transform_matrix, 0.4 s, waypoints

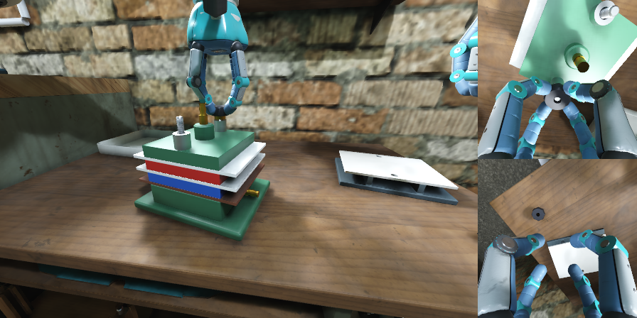R 406 -211 172, 0 0 -100, 95 30 0, 43, tips 0 -29 123, 29 0 123, 0 28 123, -28 0 123. L 459 98 141, -1 0 -100, -87 50 1, 24, tips 0 18 122, 18 0 122, 0 -19 122, -19 0 122. Base. Head 10 22. Camera 171 16 171, 91 16 -37, 18 -98 0
right matrix: -0.303 0.953 0.001 0.406 0.953 0.303 0.004 -0.211 0.004 0.003 -1.000 0.172; gripper: 0.043; thumb: 0.000 -0.029 0.123; index: 0.029 0.000 0.123; middle: 0.000 0.028 0.123; ring: -0.028 0.000 0.123
left matrix: -0.497 -0.868 -0.007 0.459 -0.868 0.497 0.001 0.098 0.003 0.007 -1.000 0.141; gripper: 0.024; thumb: 0.000 0.018 0.122; index: 0.018 0.000 0.122; middle: 0.000 -0.019 0.122; ring: -0.019 0.000 0.122
base: 0.000 0.000 0.000
head: 0.176 0.383

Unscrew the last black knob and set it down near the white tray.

right matrix: -0.303 0.953 0.001 0.406 0.953 0.303 0.005 -0.211 0.004 0.003 -1.000 0.172; gripper: 0.044; ring: -0.029 0.000 0.123
left matrix: 0.440 -0.898 -0.006 0.459 -0.898 -0.440 0.002 0.098 -0.004 0.005 -1.000 0.141; gripper: 0.009; thumb: 0.000 -0.005 0.107; index: -0.014 0.000 0.099; middle: 0.000 0.014 0.099; ring: 0.013 0.000 0.099
